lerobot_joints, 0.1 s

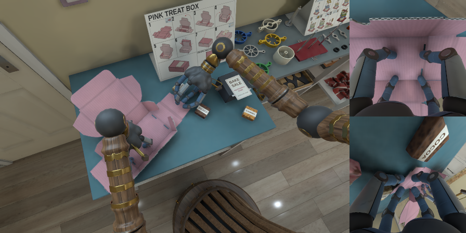R joints 70 27 -70 86 70 -91 -83, 622 -246 31, 5 70 -71, 5 71 71, 33, tips 0 -25 177, 27 0 178, 0 27 178, -27 0 178. L joints 15 22 -45 93 16 -107 -9, 626 54 20, 1 0 -100, -74 67 0, 92, tips 0 56 178, 54 2 178, -1 -56 178, -57 0 179. Torso joints 462. Base. Camera 388 53 763, 26 -28 -93, -71 -71 2
{"right_j1.pos": 69.6, "right_j2.pos": 27.0, "right_j3.pos": -69.7, "right_j4.pos": 86.5, "right_j5.pos": 70.0, "right_j6.pos": -90.8, "right_j7.pos": -82.5, "right_grip.pos": 17, "right_thumb_x.pos": 0.0, "right_thumb_y.pos": -25.0, "right_thumb_z.pos": 177.5, "right_index_x.pos": 27.2, "right_index_y.pos": -0.1, "right_index_z.pos": 178.2, "right_middle_x.pos": 0.2, "right_middle_y.pos": 27.2, "right_middle_z.pos": 178.3, "right_ring_x.pos": -26.6, "right_ring_y.pos": 0.2, "right_ring_z.pos": 178.4, "left_j1.pos": 15.0, "left_j2.pos": 21.9, "left_j3.pos": -44.8, "left_j4.pos": 92.6, "left_j5.pos": 15.5, "left_j6.pos": -107.4, "left_j7.pos": -9.3, "left_grip.pos": 47, "left_thumb_x.pos": 0.0, "left_thumb_y.pos": 55.8, "left_thumb_z.pos": 178.5, "left_index_x.pos": 53.9, "left_index_y.pos": 1.5, "left_index_z.pos": 177.7, "left_middle_x.pos": -0.8, "left_middle_y.pos": -55.6, "left_middle_z.pos": 178.3, "left_ring_x.pos": -57.0, "left_ring_y.pos": 0.4, "left_ring_z.pos": 178.7, "t1.pos": 461.6, "forward.pos": 0.0, "left.pos": 0.0, "turn_left.pos": 0.0}

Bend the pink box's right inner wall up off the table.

{"right_j1.pos": 69.4, "right_j2.pos": 26.8, "right_j3.pos": -69.8, "right_j4.pos": 86.9, "right_j5.pos": 69.8, "right_j6.pos": -90.7, "right_j7.pos": -82.0, "right_grip.pos": 19, "right_thumb_x.pos": 0.0, "right_thumb_y.pos": -27.9, "right_thumb_z.pos": 179.2, "right_index_x.pos": 27.9, "right_index_y.pos": 0.0, "right_index_z.pos": 178.5, "right_middle_x.pos": 0.0, "right_middle_y.pos": 27.9, "right_middle_z.pos": 178.5, "right_ring_x.pos": -27.4, "right_ring_y.pos": 0.4, "right_ring_z.pos": 178.7, "left_j1.pos": 15.1, "left_j2.pos": 21.3, "left_j3.pos": -44.9, "left_j4.pos": 91.5, "left_j5.pos": 15.4, "left_j6.pos": -106.1, "left_j7.pos": -9.4, "left_grip.pos": 46, "left_thumb_x.pos": 0.0, "left_thumb_y.pos": 54.6, "left_thumb_z.pos": 178.8, "left_index_x.pos": 53.2, "left_index_y.pos": 0.2, "left_index_z.pos": 178.4, "left_middle_x.pos": -0.4, "left_middle_y.pos": -55.1, "left_middle_z.pos": 179.0, "left_ring_x.pos": -55.4, "left_ring_y.pos": 0.4, "left_ring_z.pos": 179.2, "t1.pos": 460.3, "forward.pos": 0.0, "left.pos": -0.1, "turn_left.pos": 0.0}
